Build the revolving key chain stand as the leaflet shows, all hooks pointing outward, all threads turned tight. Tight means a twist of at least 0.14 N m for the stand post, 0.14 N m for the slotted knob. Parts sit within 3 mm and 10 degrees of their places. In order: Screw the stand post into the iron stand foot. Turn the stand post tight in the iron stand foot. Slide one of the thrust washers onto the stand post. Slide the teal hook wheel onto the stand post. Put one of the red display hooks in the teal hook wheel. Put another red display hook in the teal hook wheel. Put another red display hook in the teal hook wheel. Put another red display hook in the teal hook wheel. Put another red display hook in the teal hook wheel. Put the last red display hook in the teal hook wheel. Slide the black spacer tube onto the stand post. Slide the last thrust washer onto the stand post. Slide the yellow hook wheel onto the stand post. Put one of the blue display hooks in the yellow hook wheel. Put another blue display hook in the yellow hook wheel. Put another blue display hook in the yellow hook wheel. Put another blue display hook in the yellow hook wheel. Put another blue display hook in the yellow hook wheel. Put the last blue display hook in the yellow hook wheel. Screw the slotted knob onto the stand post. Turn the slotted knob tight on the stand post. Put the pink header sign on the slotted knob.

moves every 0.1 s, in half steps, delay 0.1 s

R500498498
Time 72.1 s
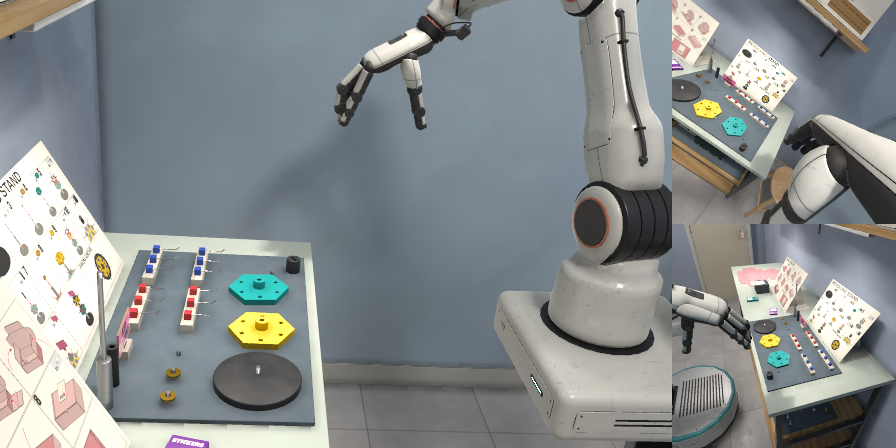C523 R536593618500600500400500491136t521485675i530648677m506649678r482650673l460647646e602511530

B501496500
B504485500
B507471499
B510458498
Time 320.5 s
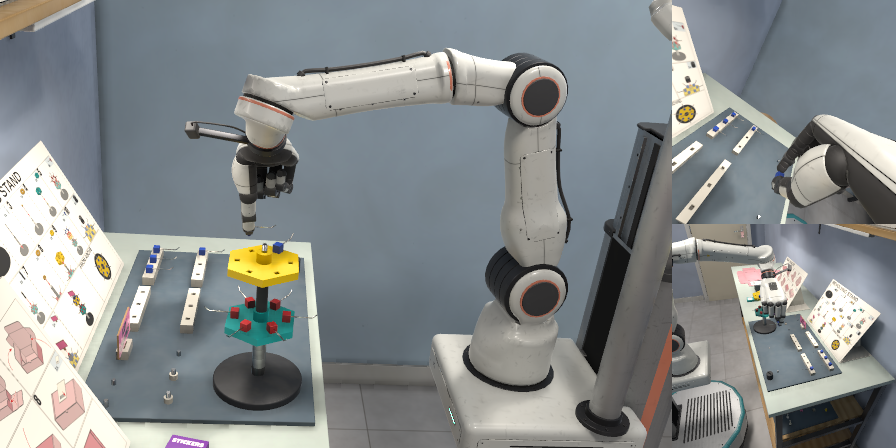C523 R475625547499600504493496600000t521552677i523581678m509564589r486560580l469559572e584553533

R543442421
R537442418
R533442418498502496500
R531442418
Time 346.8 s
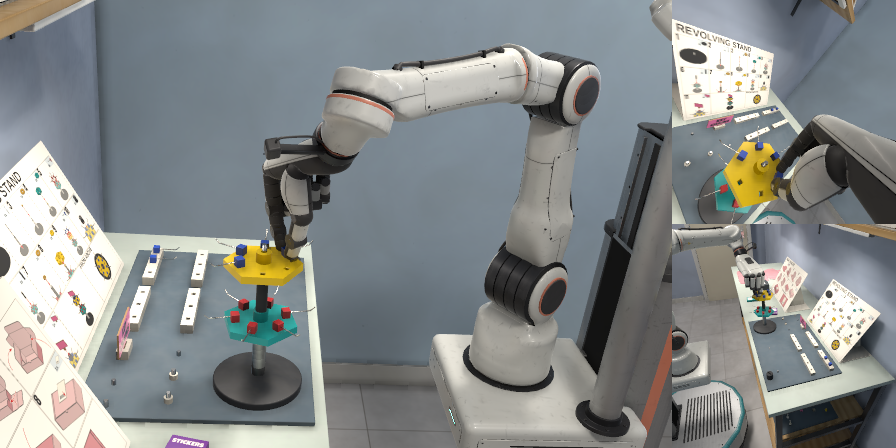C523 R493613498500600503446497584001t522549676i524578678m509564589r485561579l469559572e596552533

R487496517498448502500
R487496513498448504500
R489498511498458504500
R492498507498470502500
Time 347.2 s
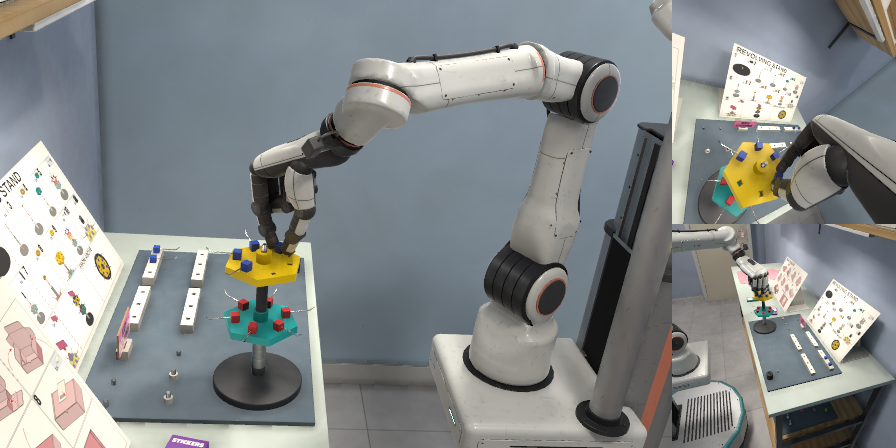C523 R490612501499600502419497558001t522549676i524578678m509564589r485561579l469559572e607552540

R496498504500484502500
hold
hold
R500498502
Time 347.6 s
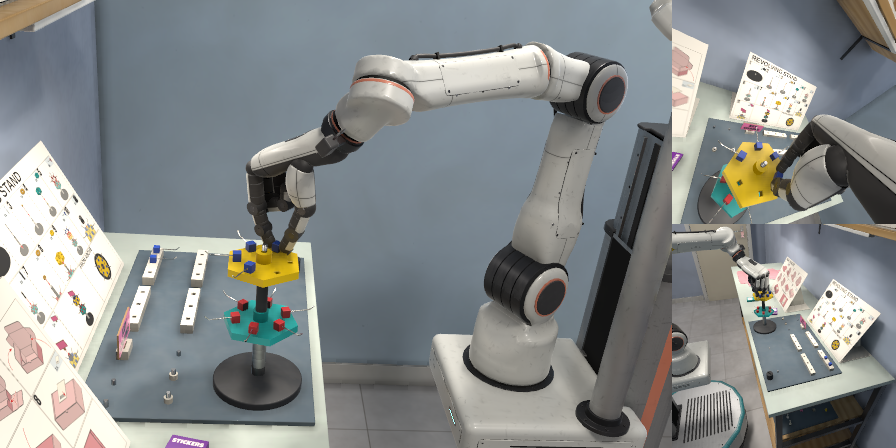C523 R489612502498600502413497549001t522549676i524578678m509564589r485561579l469559572e611552542

Rt501506499i500494498
Rt500502499i500498499
Rt500499500i500501500
Rt500499500i500501500
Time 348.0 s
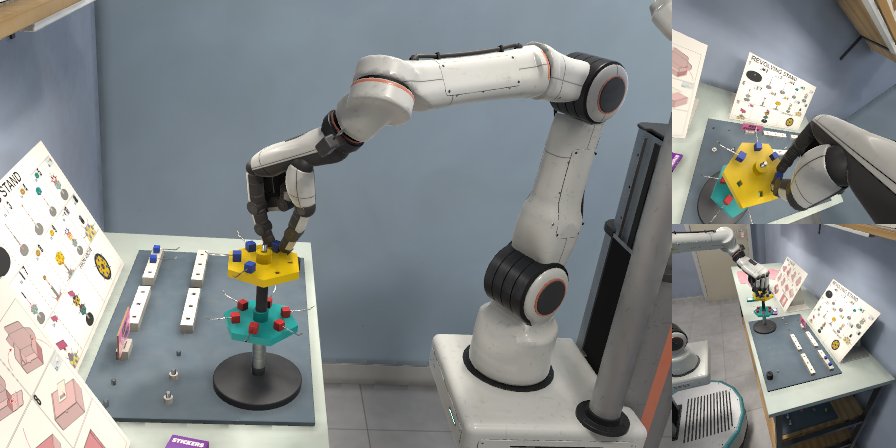C523 R489612502497600502413497549002t521548677i523579678m509564589r485561579l469559572e611552543

Rt500498500i500502500
Rt500497500i500502500
Rt501496500i500504500
Rt500498500i499506500m500500503r500499502l500499502
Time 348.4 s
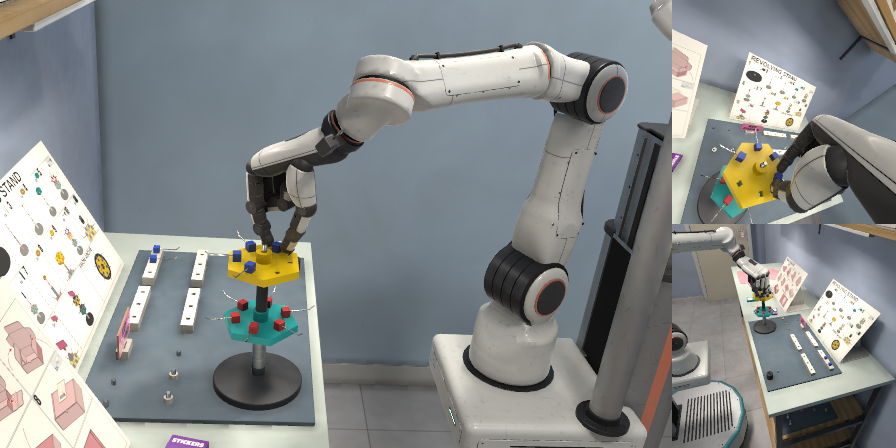C523 R489612502497600502413497550005t521546677i523581678m509564589r485561579l469559572e611552543

Rt500501500m500495506r501495505l501497507
Rt500501500i499504500m500499508r500497509l501498505
Rm500499511r500499505l502497505
R502490502r500500504l501499506
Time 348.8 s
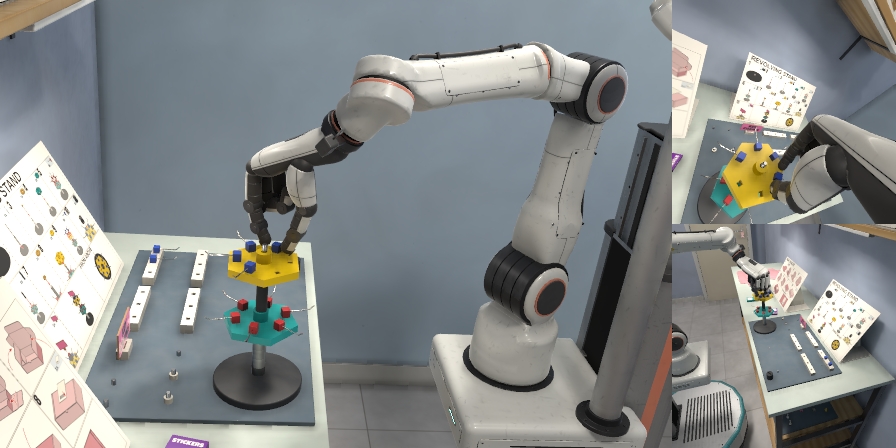C523 R489612502497600502413497550008t522545677i523587678m509562595r486557586l469557577e611552543

R502478502i499500500m499500507r500500503
R500466502l500501504
R500460506m500500503r500500503l501500502
R499454520m500500502r500500503l501500502
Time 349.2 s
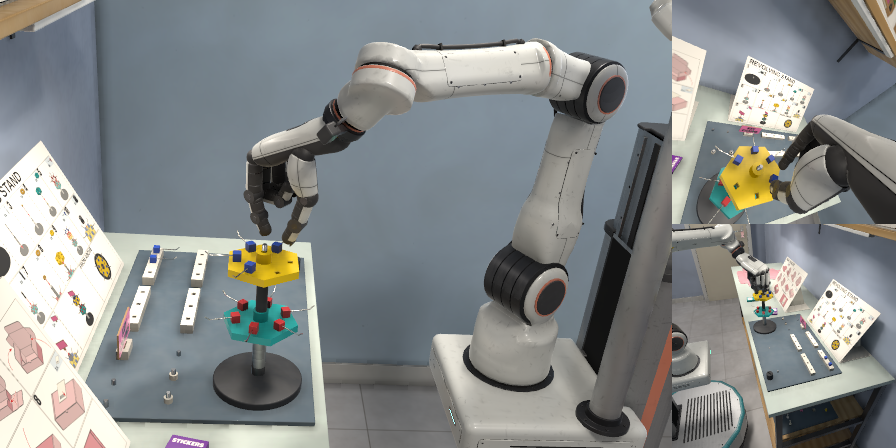C523 R489608502497600502413497550009t522545677i522588678m509562604r486557590l469556583e611552543

R498460538r500500503
R492484560500502500500r500500503
R485512575500504500500
R471532582500510500500r500500501
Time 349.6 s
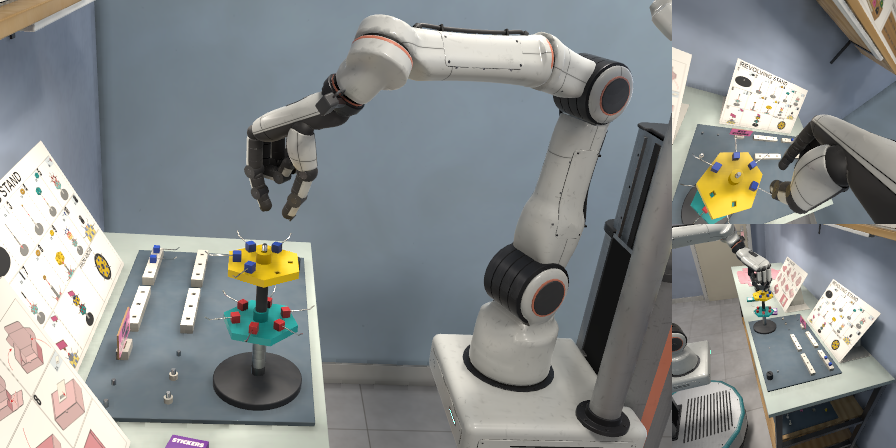C523 R488602511498600502414497550009t522545677i522588678m509562605r486557593l470556585e613553543

R455542581500516500500
R441548580500520502500i501500500m499500500
R437548578502524502500
R435548574502526502500
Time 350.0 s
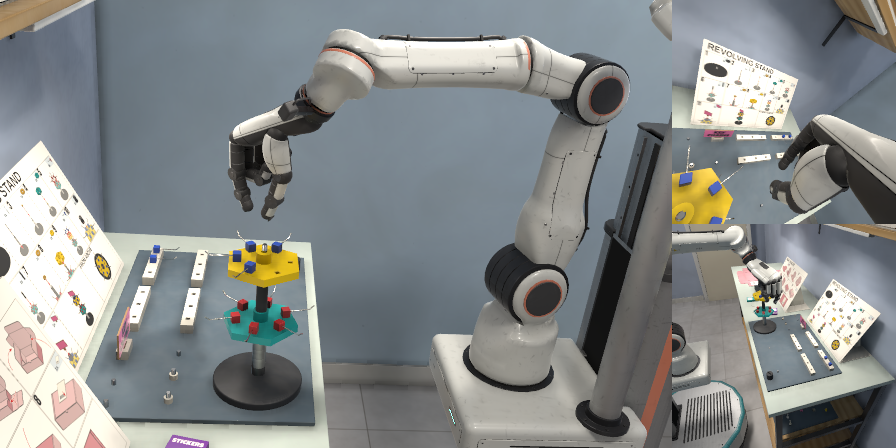C523 R480609527498600501419498558009t522545677i522588678m509562605r486557594l470556585e610552539

R431546572502526502500
R432546568502524502500
R430548570504526502500
R430548570504526502500
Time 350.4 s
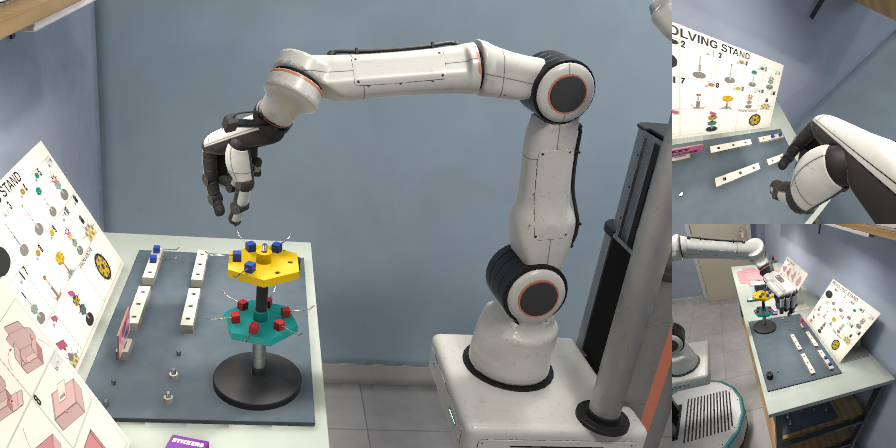C523 R463621544499600501433498574009t522545677i523588678m508562605r486557594l470556585e595552536

R430546568502526502500
R430548566502528502500
R430550566502528502500
R430550564502528502500
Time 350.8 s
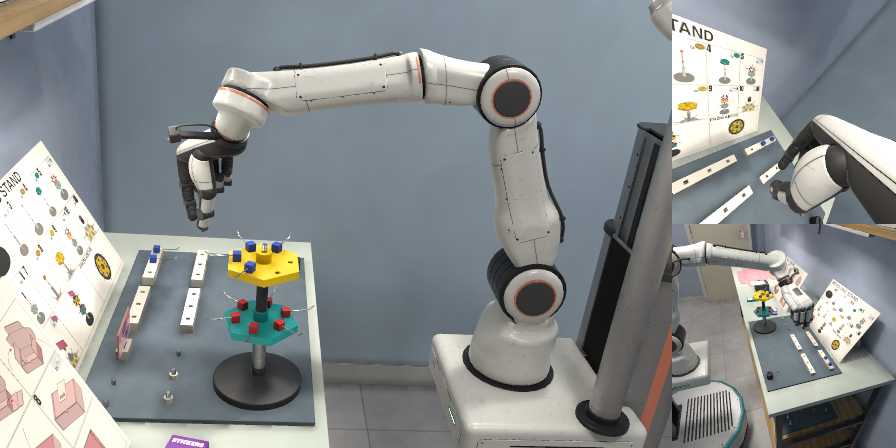C523 R448631559500600502449498586009t522545677i523588678m508562605r486557594l470556585e575555535

R430552564504528502500
R432556562504528502500m499500500
R434560562502530502500
R440566556502532502500
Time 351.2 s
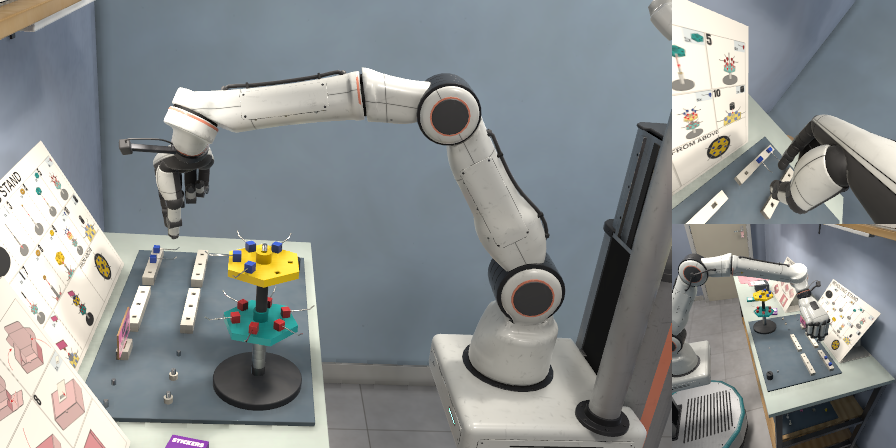C523 R433643573501600503468498595009t522545677i523588678m508562606r486557594l470556585e554565537

R449566549502532502500m499500500
R464562532502526502500i501500500
R481550517502518502500m499500500
R494536506502510502500
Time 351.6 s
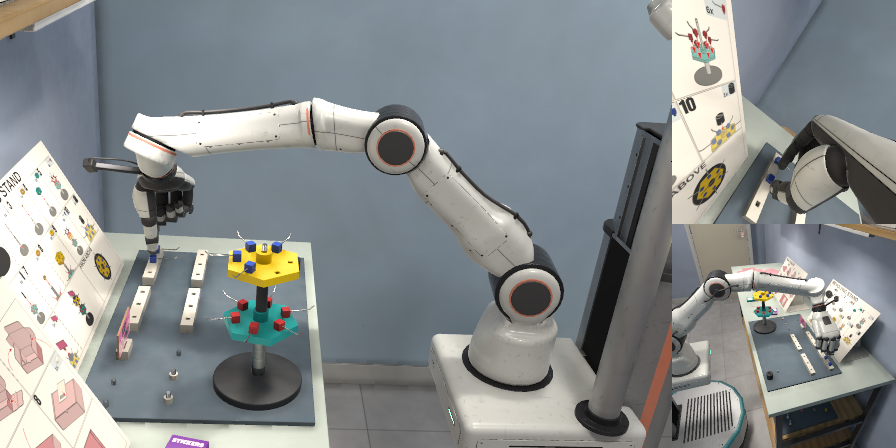C523 R424656582501600502487498599009t522545677i524588678m507562606r486557594l470556585e535581540

R500528502502504502500i501501500
R502522498m499500500
R502518498i501501500
hold
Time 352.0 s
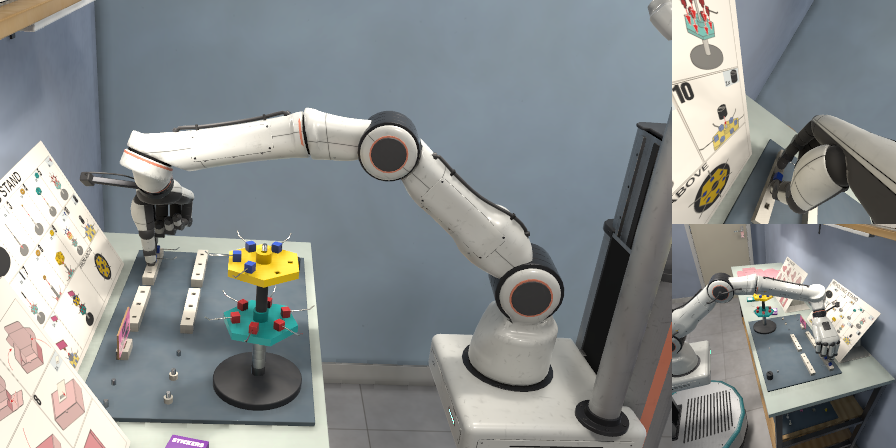C523 R423663582500600503492497600009t522545677i525587678m506562606r486557594l470556585e533584540

R502506500
Ri500501500
Ri501501500m499500500
Rt501502500i500500501
R502502500t500504500
R502500500i499498500
Rt500505500i500495500m499500500
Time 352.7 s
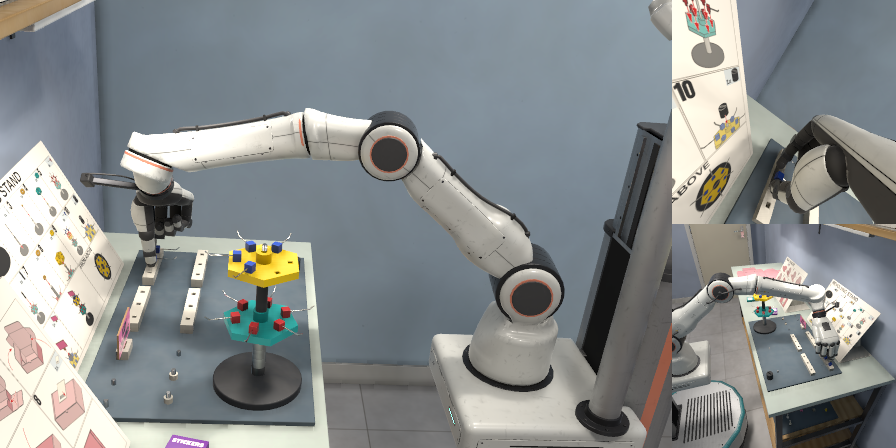C523 R423663582500600503492497600008t521546677i526588679m505562606r486557594l470556585e533584540

Rt500505500i501495500
Rt500505500i501496500
Rt500506500i501495500m499500500
Rt500507500i499495500m501500500
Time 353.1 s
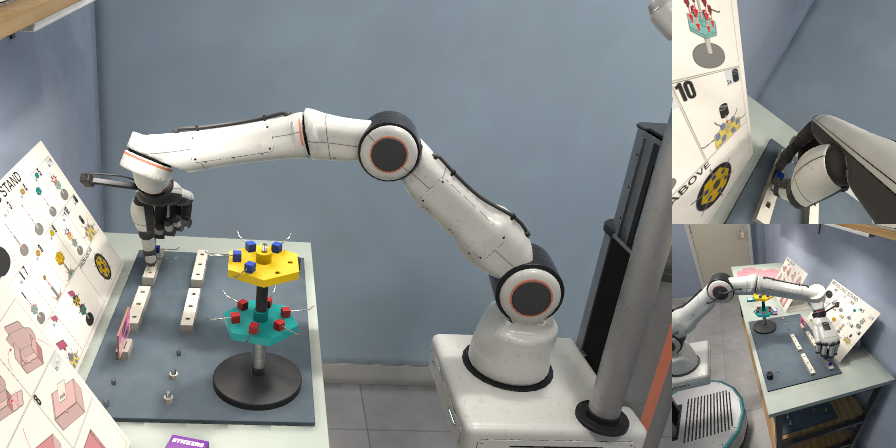C523 R423663582500600503492497600002t521549677i527583679m504562606r486557594l470556585e533584540

Rt500505499i498500499
Rt501507498i498497498m502500499r500500499l500500499
Rt501509497i499493497m502500496r500500496l500500497
Rt502512496i500489496l501500496
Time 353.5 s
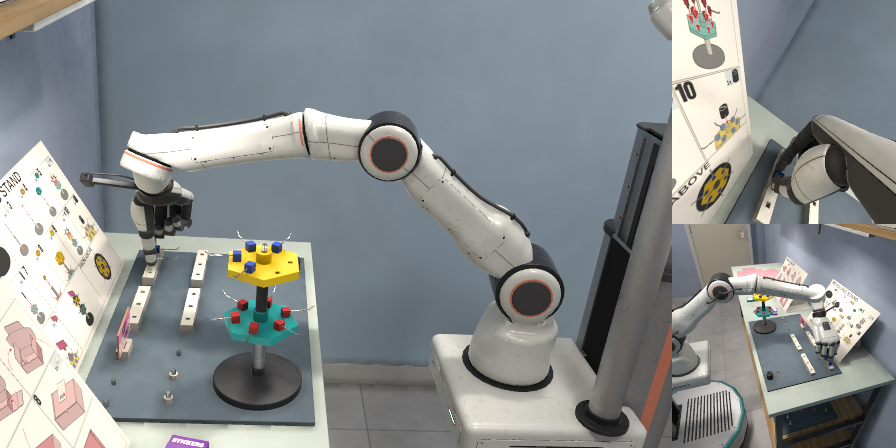C523 R423663582500600503492497600000t521551678i526582678m506562606r486557594l470556585e533584540

Rm501500495r500500496l501501496
Rm501500496r500500496l501501496
Rt501511496i500490497m501500496r500500496
Rt501509498i500493498
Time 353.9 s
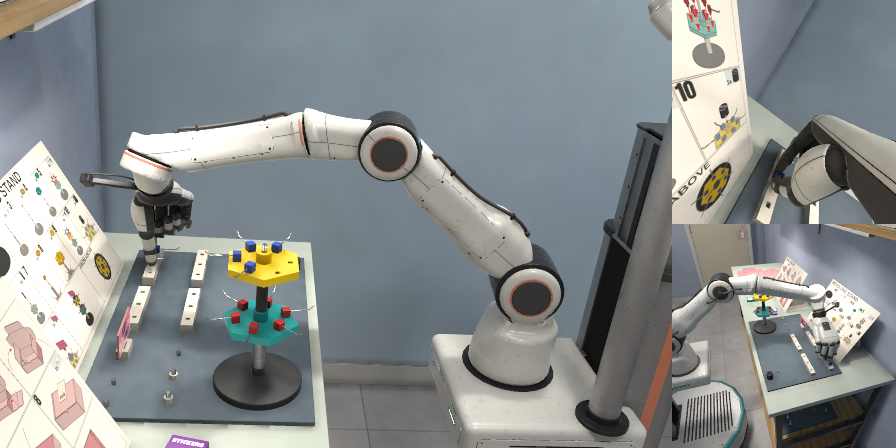C523 R423663582500600503492497600000t520552677i525581678m507562600r486557589l470556580e533584540

Rt500503499i500498499m499500501r500500501l500500501
Rt500499500i501500500m499500503r500500503l500500502
Rt500498500i500501500
Rt500498500i500502500m500500501
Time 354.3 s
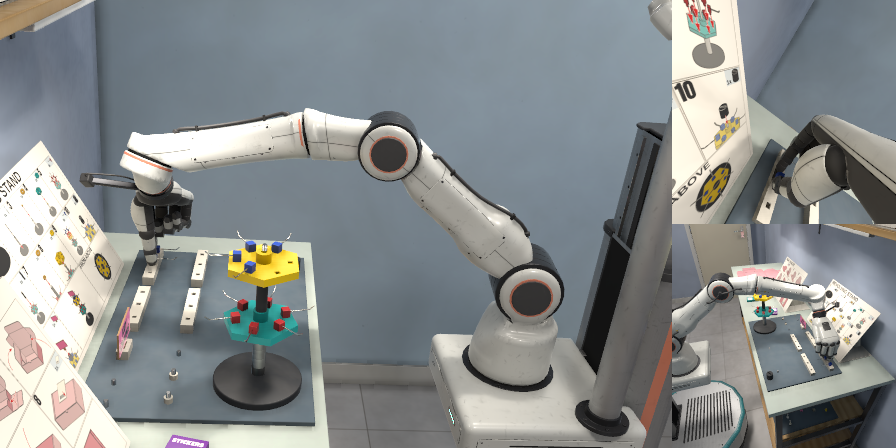C523 R423663582500600503492497600000t520551677i525582678m507562600r486557588l470557579e533584540

Rt500497500
Rt500493500i499505500m500500501r500500501l500500501
Rt501492500i498506500m501500502r500500503l500499502
Rt501492500i498504500m501500503l500500502
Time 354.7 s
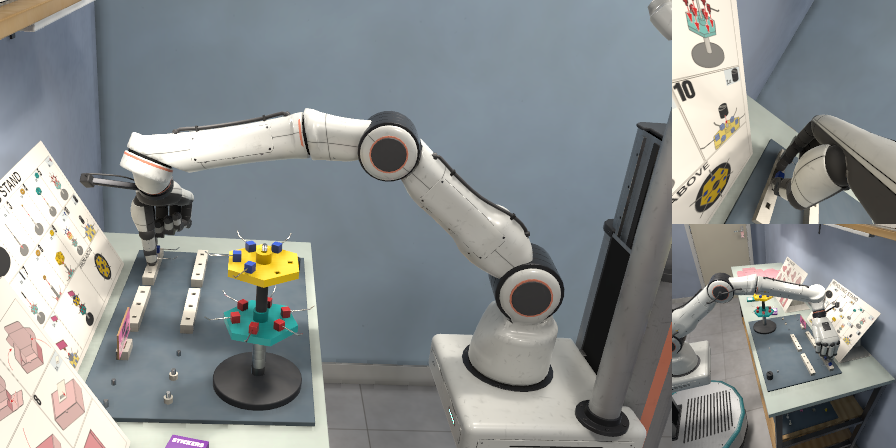C523 R423663582500600503492497600003t520549676i525584678m507563601r486557589l470557580e533584540

R502500500r499500503l500500502
R502498500t501496501i498500500m501499502l500500502
R502492500
R502482500l501499501
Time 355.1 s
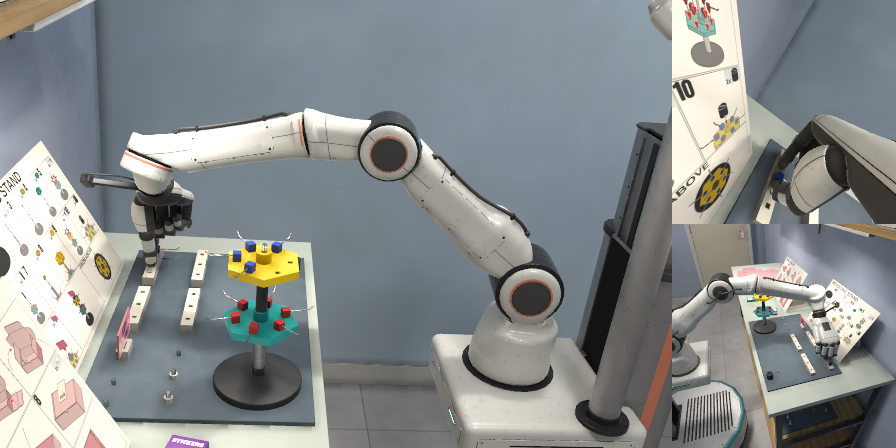C523 R423664582500600503492497600010t521544676i523588678m508562604r486557593l469556583e533584540

R502474500t500501500m500500501
R502470500t500503500
R502472500
R502476500t500502500
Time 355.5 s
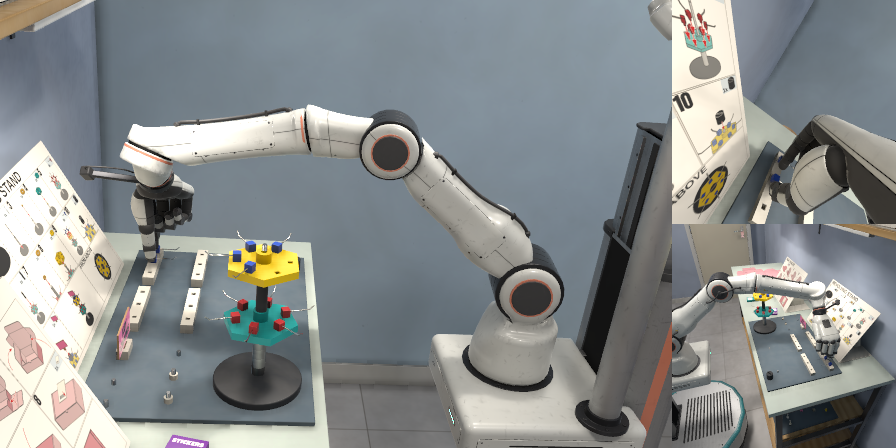C523 R423659582500600504492496600011t522543677i522588678m509562605r486556593l470555584e533583540

hold
R500494500
hold
hold
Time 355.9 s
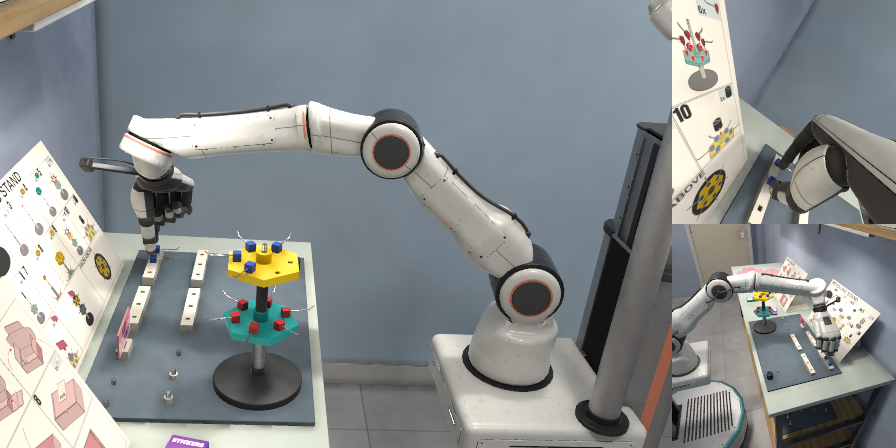C523 R423656582500600504492497600009t522544677i522588678m509562606r486556593l470555584e534583540

hold
hold
R504498498
hold
R502498498
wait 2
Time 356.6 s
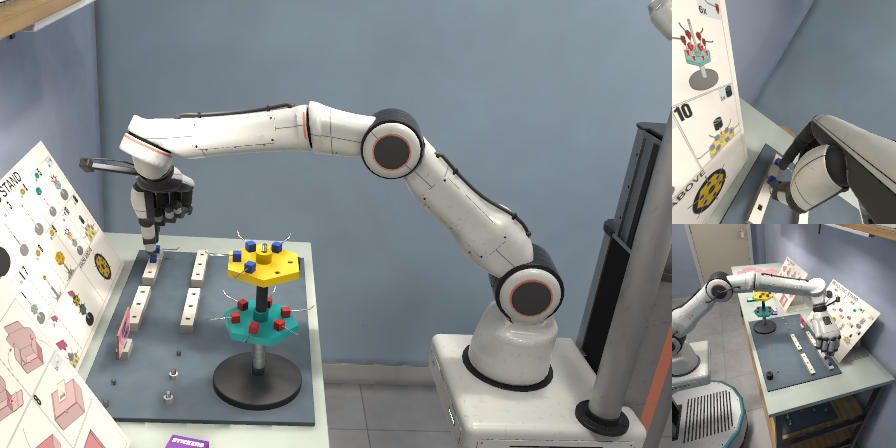C523 R423656582500600504492497600009t522544677i522588678m509562606r486556593l470555584e534582540

hold
Rt499499500i500503501m500500501
Rt499487503i500516503m499501516
Rt499465503i502532503m497514544
Rt500454500i506543500m497553565
Rt501455496i509539498m497574553
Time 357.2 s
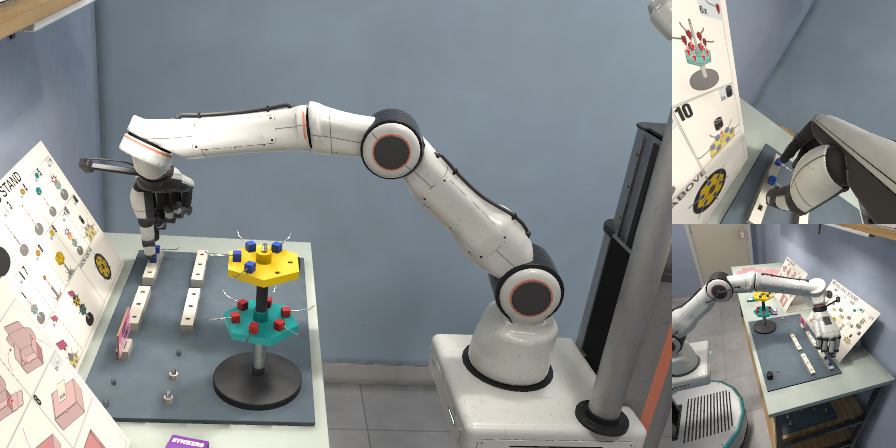C523 R423656582500600504492497600046t521522680i523612681m507567638r486556593l470555584e534582540

Rt501471495i508528496m502564526
Ri506515497m504541505
hold
Rm501509500
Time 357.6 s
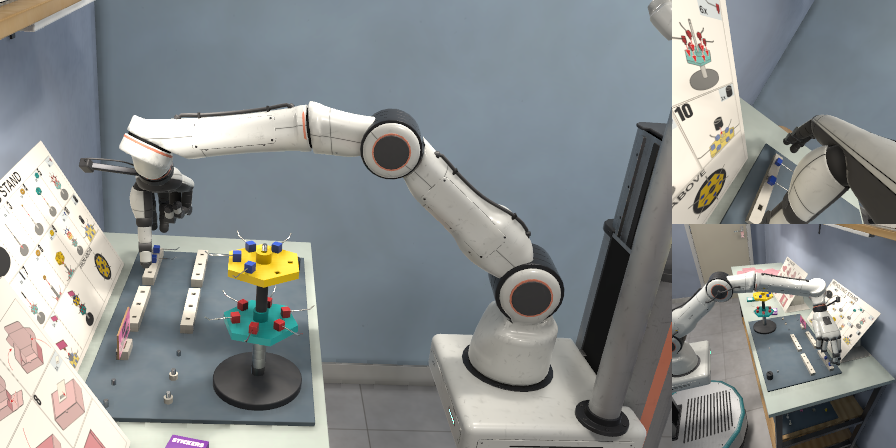C523 R423656582500600504492497600136t522485675i532648677m508644678r486556593l470555584e534582540

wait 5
Rm500498500
Ri497500500m499475498
Ri492500499m498432475
Ri490500499m499420442
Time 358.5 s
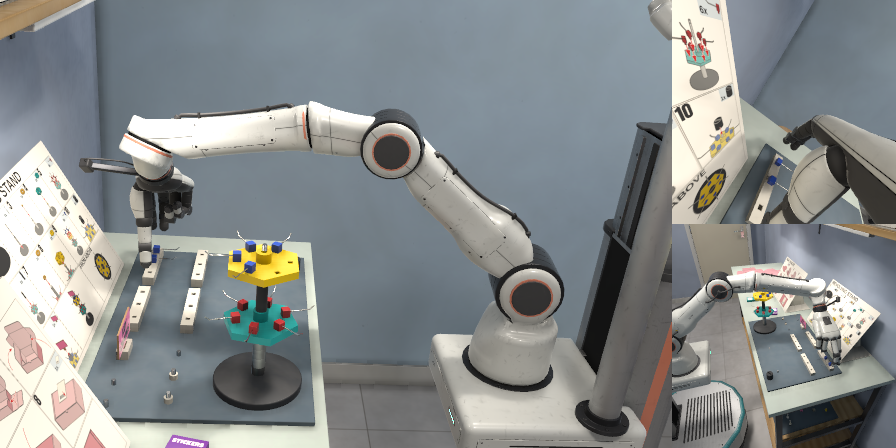C523 R423656582500600504492497600136t522485675i533648677m509642678r486556593l470555584e534582540

Ri492501499m501445434
Rm502480455
hold
Rm500499494
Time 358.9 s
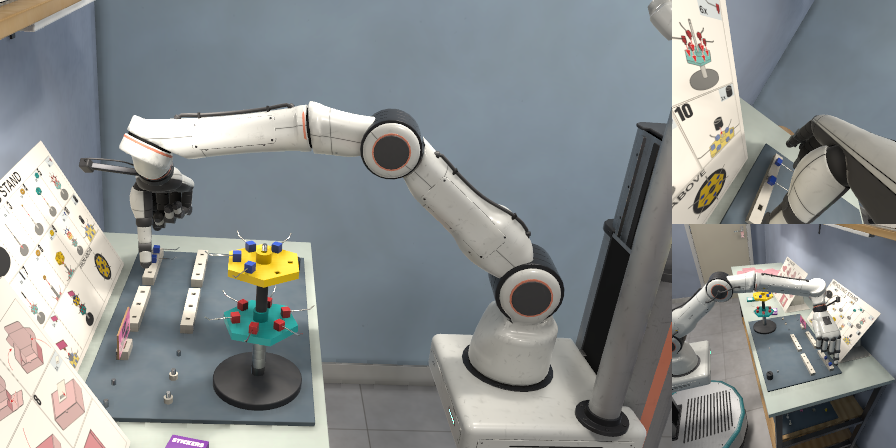C523 R423656582500600504492497600099t522484675i523646677m508563616r486556593l470555584e534582540

Rm500500497
hold
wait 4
Rt500511502i500495502
Rt500516502i500489502
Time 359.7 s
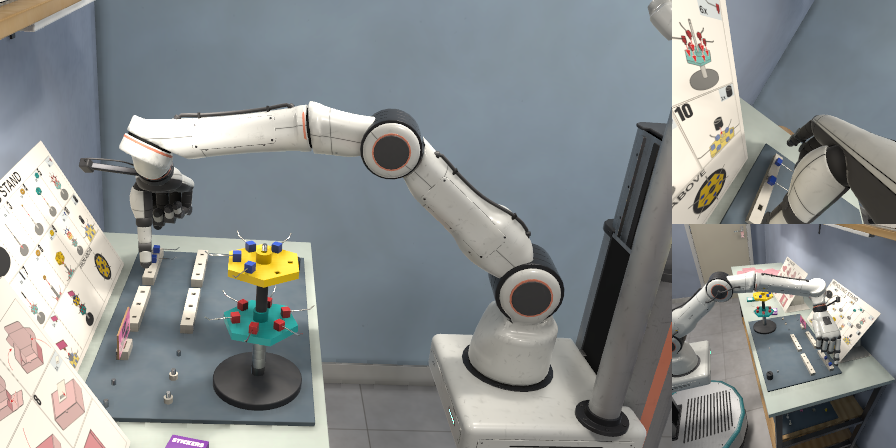C523 R423656582500600504492497600099t522485675i522649676m509562605r486556593l470555584e534582540

Rt499516501
Rt499510500i499490500
Rt500509500i500489500
Rt500512500i500489500
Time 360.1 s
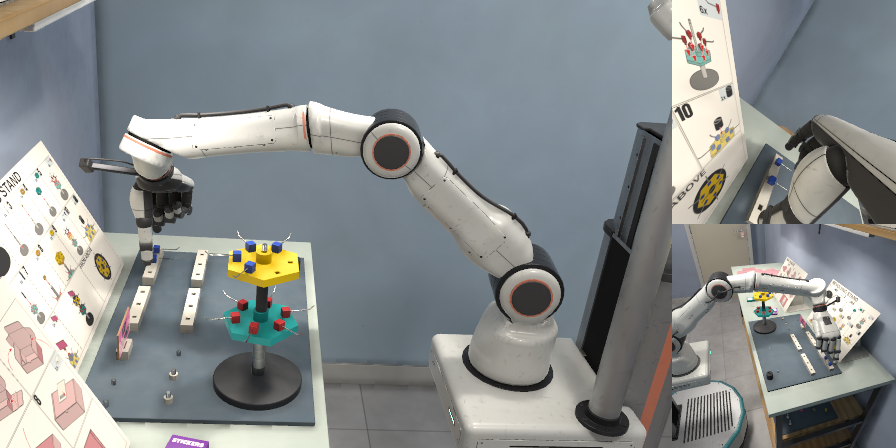C523 R423656582500600504492497600075t521502677i522636678m509562605r486556593l470555584e534582540

Rt500511500i500489500
Rt500509500i500489500
Rt500508500i500489500
Rt500508500i500489500
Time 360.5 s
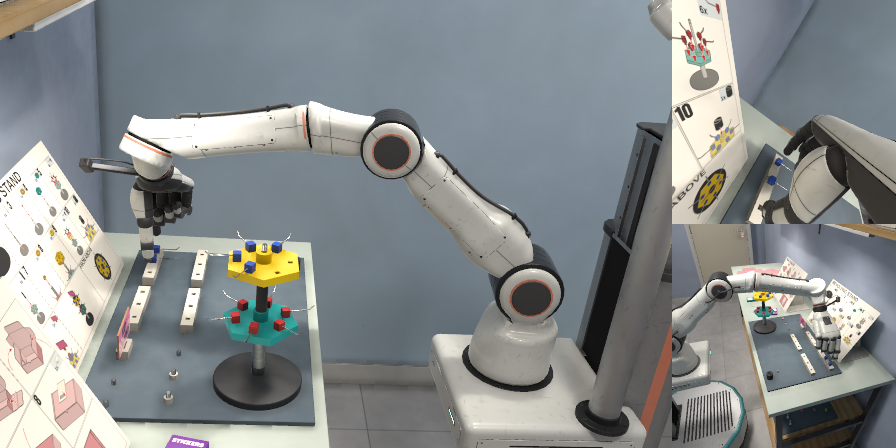C523 R423656582500600504492497600058t521514677i522623678m509562605r486556593l470555584e534582540

Rt500508500i500488500
Rt500509500i500488500
Rt500509500i500488500
Rt500510500i500487500
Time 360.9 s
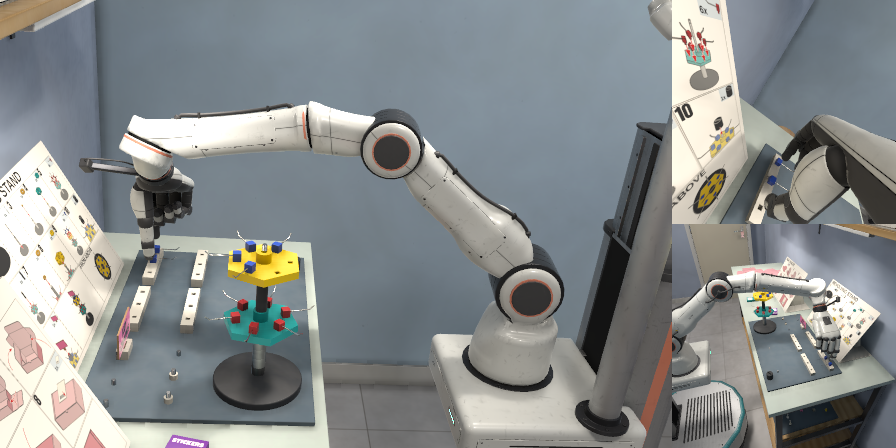C523 R423656582500600504492497600039t521525677i522607678m509562605r486556593l470555584e534582540

Rt500511500i500487500
Rt500512500i500488500
Rt500511500i500494500
Rt500503499i500496499r500501500
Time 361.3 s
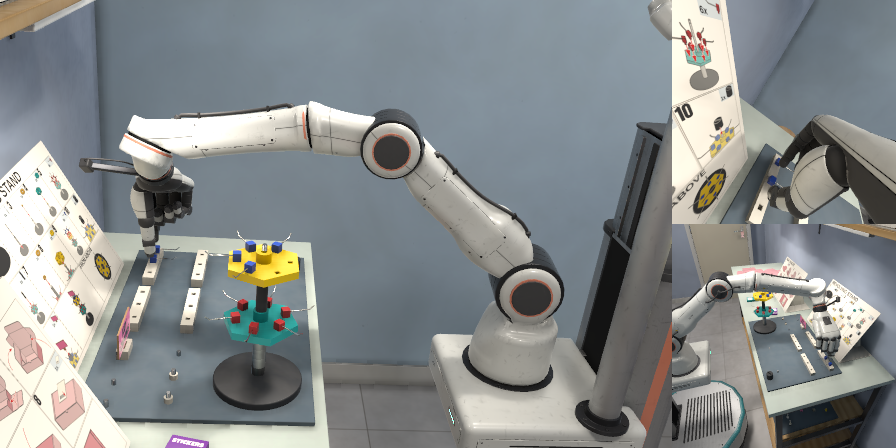C523 R423656582500600504492497600018t521538677i522592679m509562605r486556593l470555584e534582540

Rt501506498i501492498m500500497r500501498l500501498
Rt500501500i500498500m500500501r500501500l500500501
Rt500504499i500497499m500500499l501500500
Rt500506499i500496499m500500497r500501497l501500497
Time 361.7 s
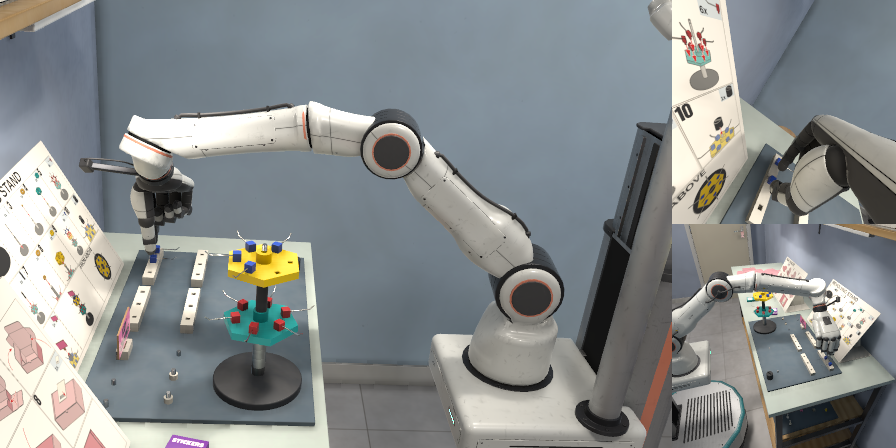C523 R423656582500600504492497600008t522544676i523585677m509562604r486557592l470556583e534582540

Rt499500500i499503500m500500501r500500501l500500501
hold
Rt500497501m500500503l500500502
hold
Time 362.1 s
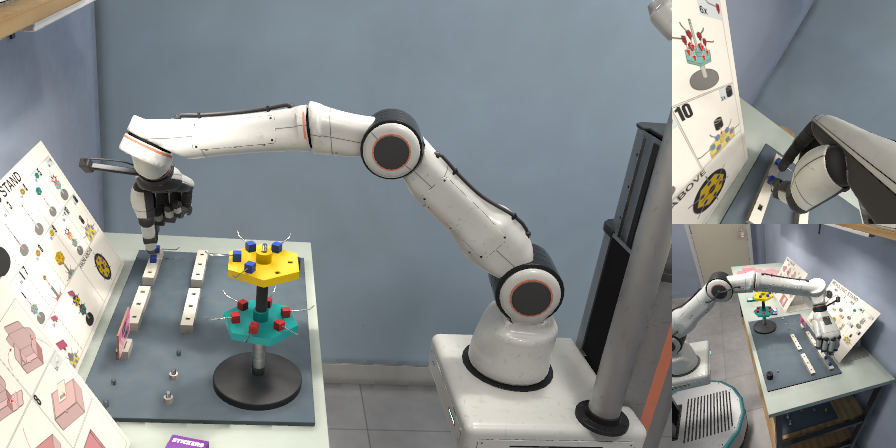C523 R423656582500600504492497600006t521546676i522586677m509562605r486557593l469555584e534582540

Rl501500500
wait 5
R502504500
R502514500
R502522500
R502526500
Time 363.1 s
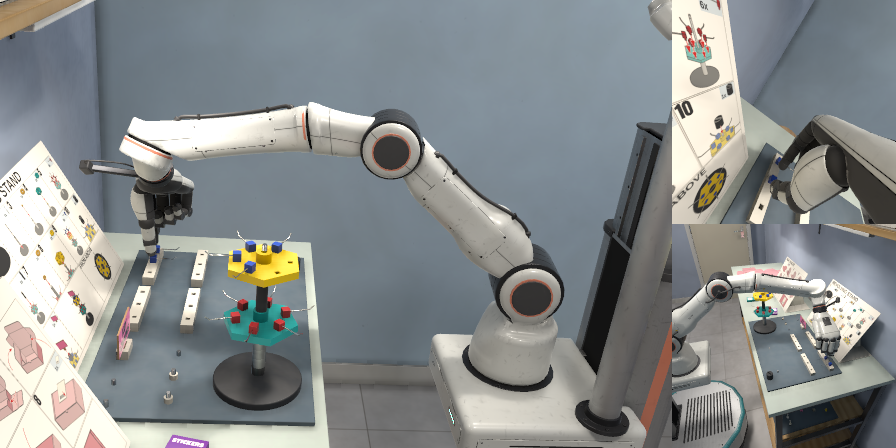C523 R423657582500600504492497600008t521545676i522587678m509562606r486557594l470556585e533583540

R502524500
R502522500
R502514500
hold
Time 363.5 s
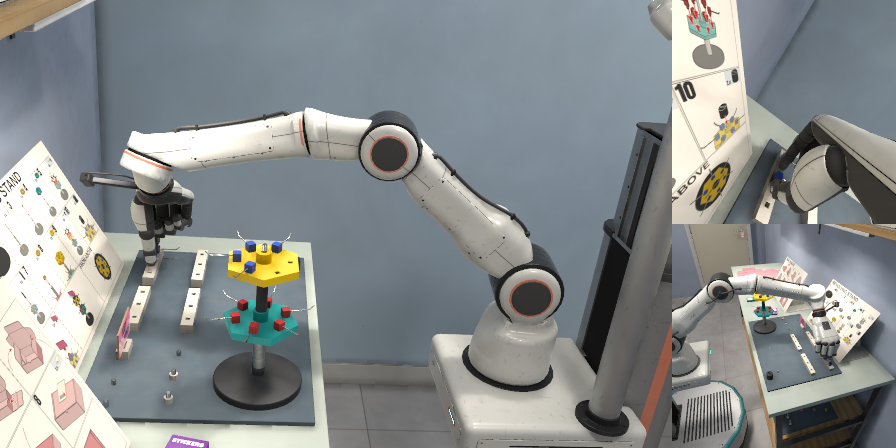C523 R423663582500600503492497600008t521545676i522587678m509562606r486557594l470556585e533583540

hold
R502502502
R504498502t500499501
hold
R504500502
R504500502t499499500
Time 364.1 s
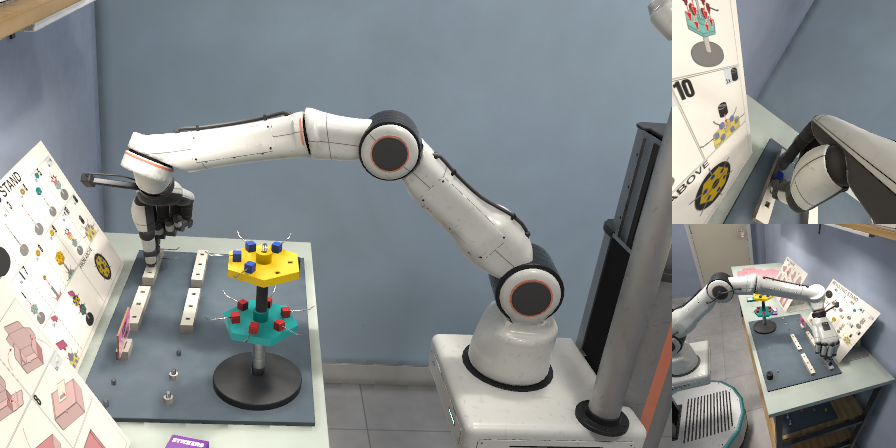C523 R423663582500600503492497600008t522545677i522587678m509562606r486557594l470556585e533583540

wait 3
Rt499503500i501499501m499500500
Rt499506500i501497501
Ri501496500
Rt500506500i500494500
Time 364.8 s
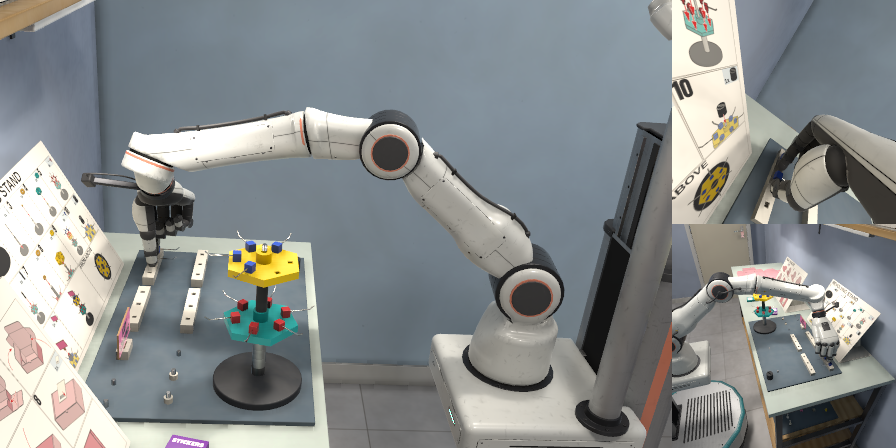C523 R423663582500600503492497600005t521548677i523586679m508562606r486557594l470556585e533583540

Rt500506500i500494500m501500500
R502502502t500507499i500495500
Rt500506499i500498499
Rt500507498i500495498m500500499r500500499l500500499
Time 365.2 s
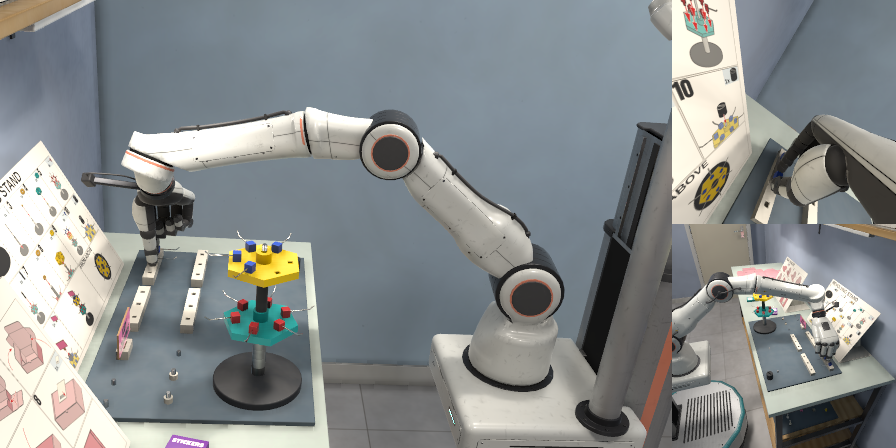C523 R423663582500600503492497600000t521550678i523581679m509562606r486557594l470556585e533583540

Rt501510497i501491497m500500496r500500496l500500497
Rt501512496i502488496m500499495l501500496
Rm500500495r500500496l501501496
Rm500500495r500500496l501501496
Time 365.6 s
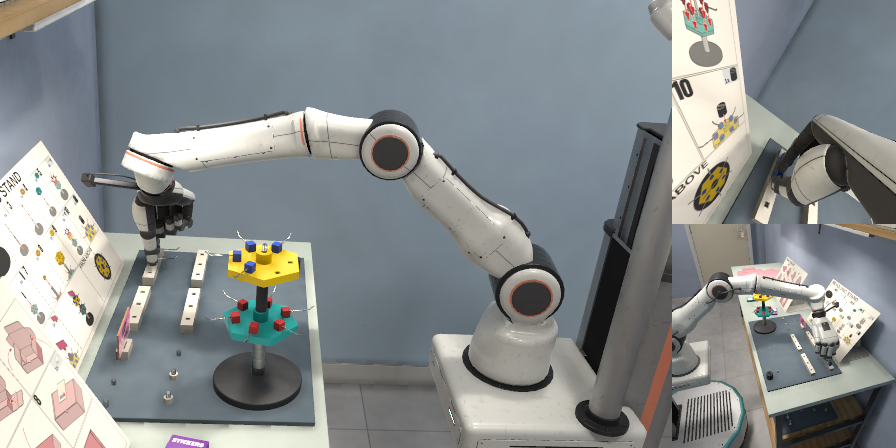C523 R423663582500600503492497600000t521551677i523581678m509562602r486557591l470556582e533583540

Rm500500496r500500496
Rm500500496r500501496l501501497
Rm500500496r500501496l500501497
hold
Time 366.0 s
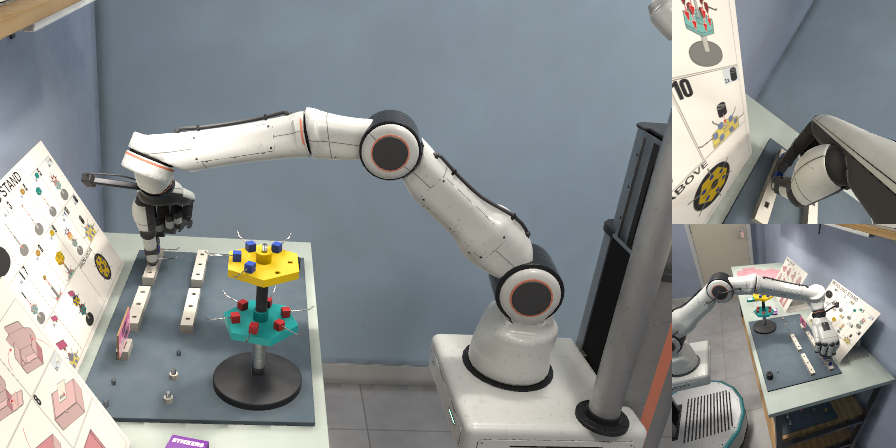C523 R423663582500600503492497600000t521551677i523580678m509562597r486558586l470557577e533583540

Rm500500496r500501496l500501497
R502500502m500500496r500501496l500501497
R502494502
R502488502m500501497r499502498l500501498
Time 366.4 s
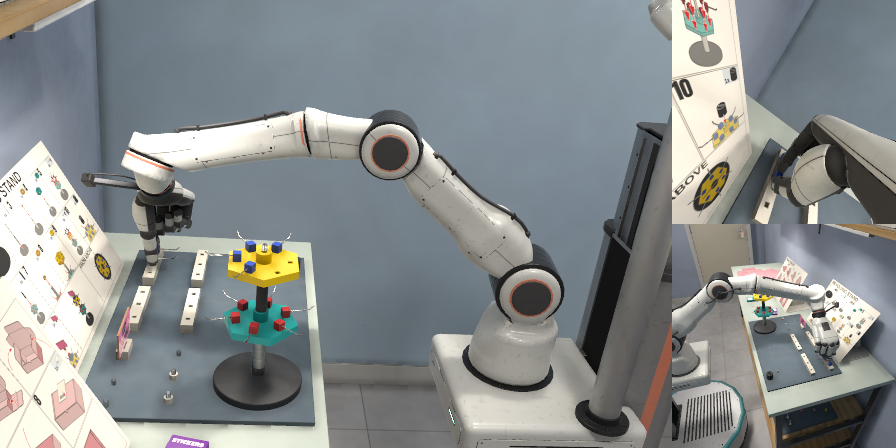C523 R423663582500600503492497600000t521551677i523580678m509563592r486559581l469559573e533583541

R502480500
R504474498
R517462487
R534450472
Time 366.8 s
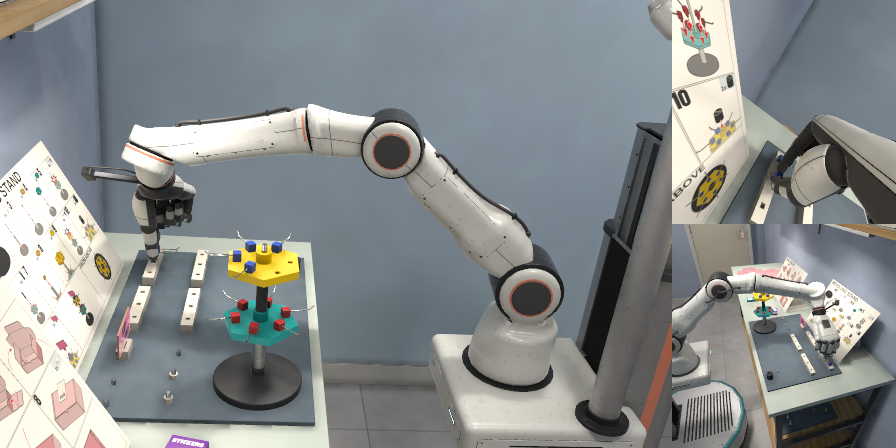C523 R423660582500600503492497600000t521551677i523580678m509564590r486560580l469559572e534582540

R553440457
R565436446
R572436440
R574440438500502498500
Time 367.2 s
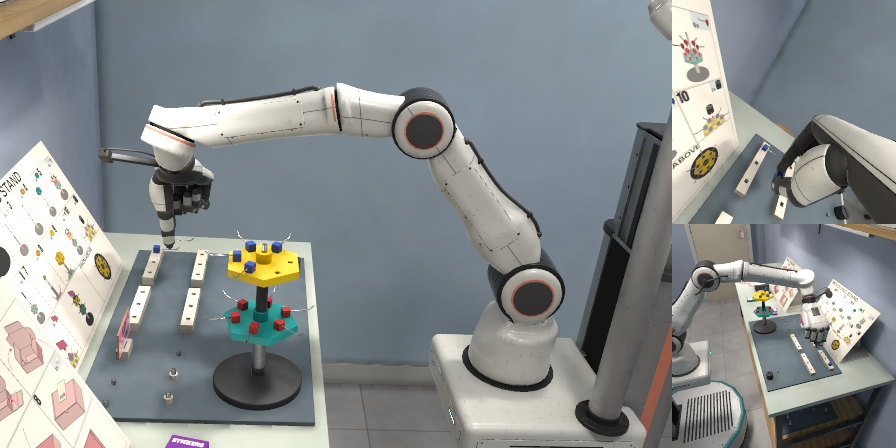C523 R433648574499600504492496600000t521551677i523580678m509564590r486560580l469559572e545572537

R576442439
R576442437
R576442433
R572442432
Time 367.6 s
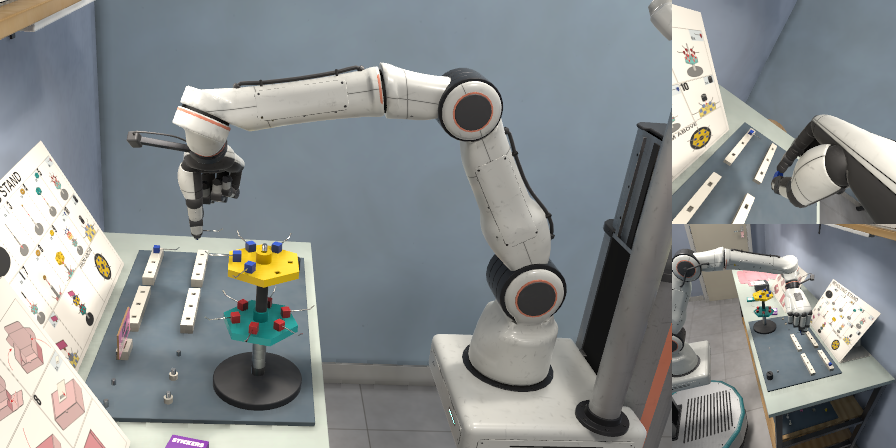C523 R451634559499600504492496600000t521551677i523580678m509564590r486560580l469559572e560561533

R568444430
R567442428498502496500
R563442426
R561442424
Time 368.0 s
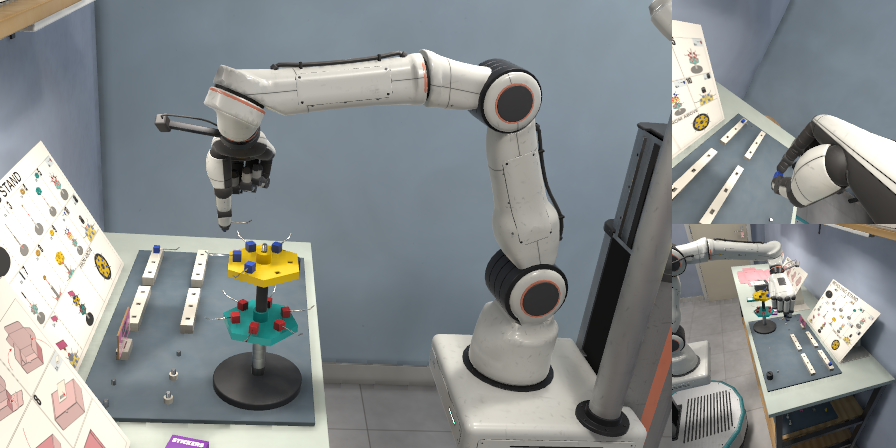C523 R464623545499600504493496600000t521551677i523580678m509564590r486560580l469559572e574556531

R557444421
R555444419
R551444417
R549444415
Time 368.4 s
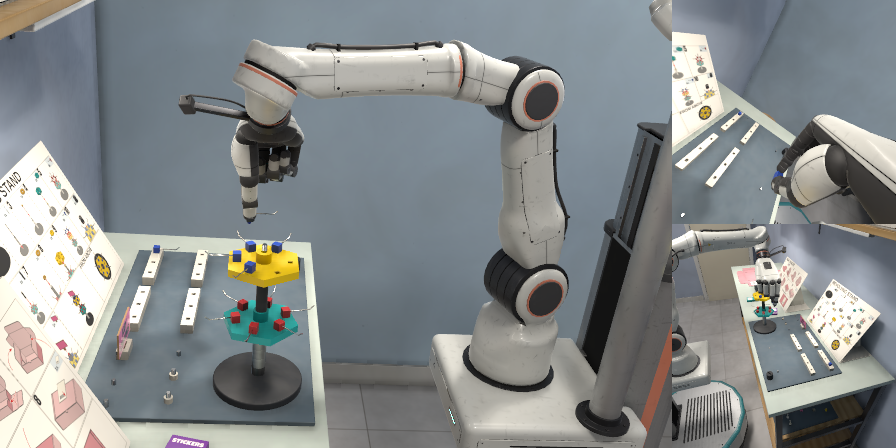C523 R478609526499600504493496600000t521551677i523580678m509564590r486560580l469559572e581554529

R549446413498502498500
R550454411
R548470409
R545490413
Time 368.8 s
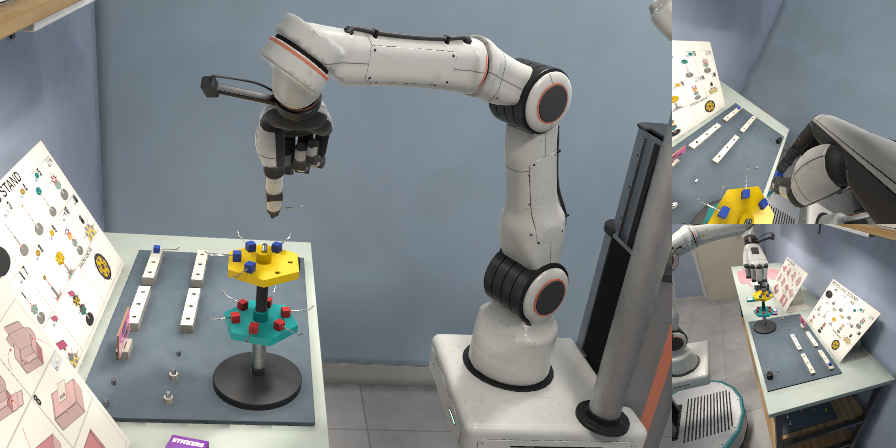C523 R487599510499600504494496600000t521551677i523580678m509564590r486560580l469559572e583554526

R536520430
R525546453498502496500
R514550475
R506538492
